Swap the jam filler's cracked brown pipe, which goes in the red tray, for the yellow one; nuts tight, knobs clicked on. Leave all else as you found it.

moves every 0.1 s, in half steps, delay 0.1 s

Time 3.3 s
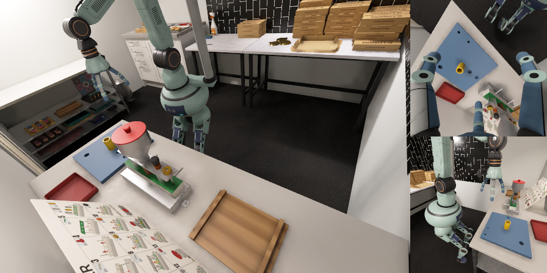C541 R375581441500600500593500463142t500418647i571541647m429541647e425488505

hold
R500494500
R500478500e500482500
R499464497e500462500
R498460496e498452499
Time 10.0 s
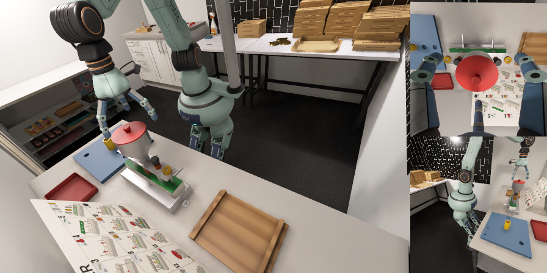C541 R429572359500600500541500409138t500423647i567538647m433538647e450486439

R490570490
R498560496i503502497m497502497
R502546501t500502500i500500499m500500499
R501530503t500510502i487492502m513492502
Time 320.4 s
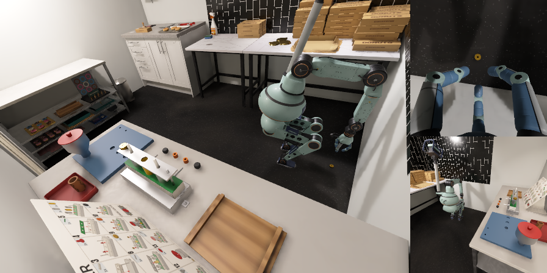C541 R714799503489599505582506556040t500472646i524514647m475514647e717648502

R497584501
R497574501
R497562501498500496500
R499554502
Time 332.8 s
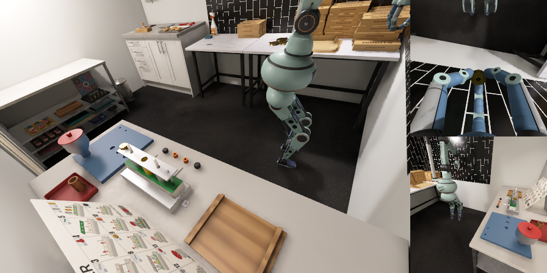C541 R716585502500600500583500556023t500481646i517510646m483510647e648480536

B501495494
B501494492
B501492490
B501490488
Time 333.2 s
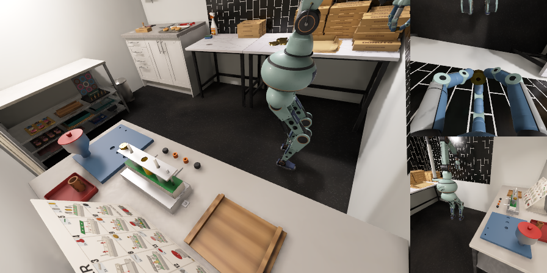C541 R715585499500600500584500555023t500481646i517510646m483510647e647480534

B501488486
B502486484
B502485481
B502483480
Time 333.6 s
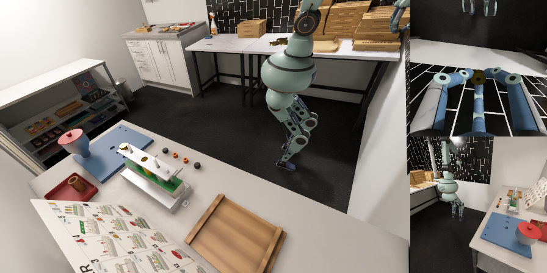C541 R712585492500600500586500552023t500481646i517510646m483510647e645480528

B503482478
B503480476
B503479474
B503477473
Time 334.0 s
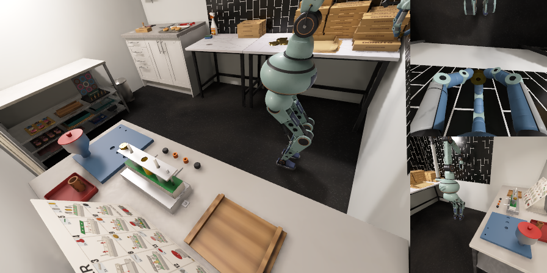C541 R705585478500600500589500545023t500481646i517510646m483510647e642480520

B503476472
B503474469
B503473467
B503472467
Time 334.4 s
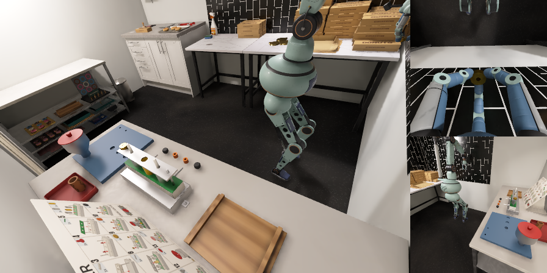C541 R696585462500600500593500537023t500481646i517510646m483510647e636480510

B503471465
B503470463
B504469462
B504467461
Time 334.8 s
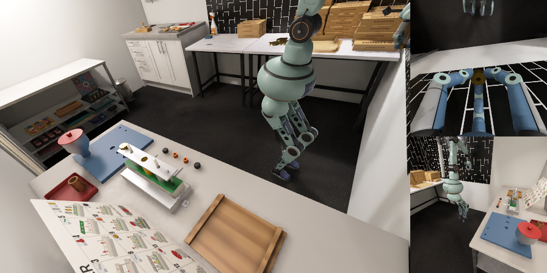C541 R682585445500600500596500527023t500481646i517510646m483510647e629480498

B504466459
R498500499 B504465458
B504464457
B504463456
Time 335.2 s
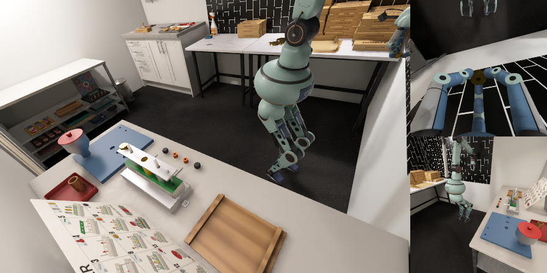C541 R665585426500600500599500515023t500481646i517510646m483510647e618480485

B504463456
B504462455
B504461453
B504461453
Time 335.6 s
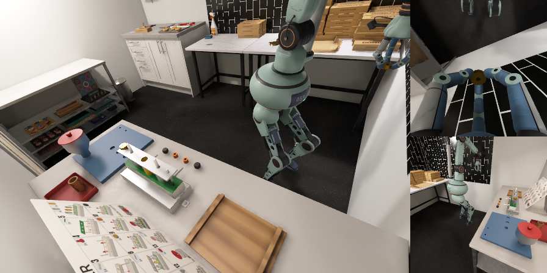C541 R643585408500600500600500502023t500481646i517510646m483510647e605480473

B504461453
B504460453
B504460452
B505460451
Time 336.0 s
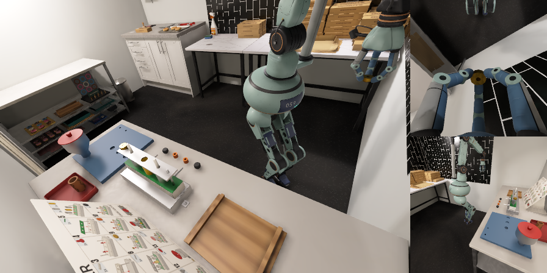C541 R617585392500600500599500487023t500481646i517510646m483510647e589480462

B505459450
B504459451
B504459452
B504459451
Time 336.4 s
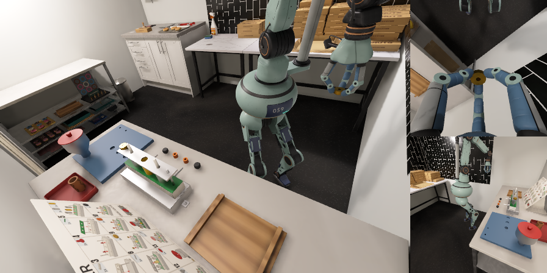C541 R588585379500600500596500473023t500481646i517510646m483510647e571480453

B504459451
B504460451
B505459451
B505460452
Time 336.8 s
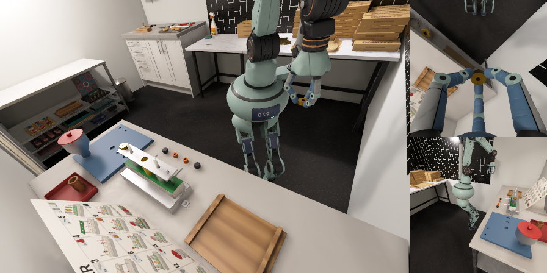C541 R558585372500600500591500458023t500481646i517510646m483510647e552480447

Ri479491488m523488486 B504460452
B504461453
B504461454
B504462454
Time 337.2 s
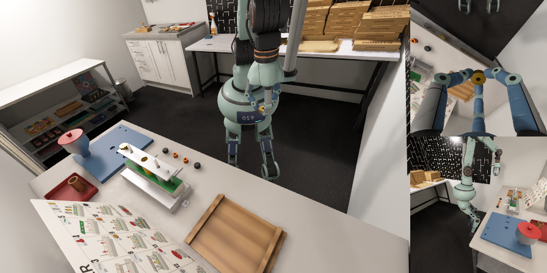C541 R527585368500600500584500446023t500481646i516510646m483510647e532480444

B504462455
B504463455
B504463456
B504464457
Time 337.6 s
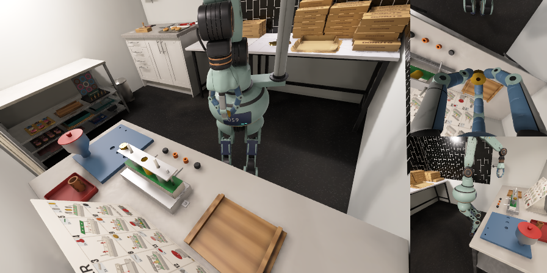C541 R499585369500600500576500435023t500481646i516510646m483510647e514480444

B504465458
B504466459
B504467460
B504468462
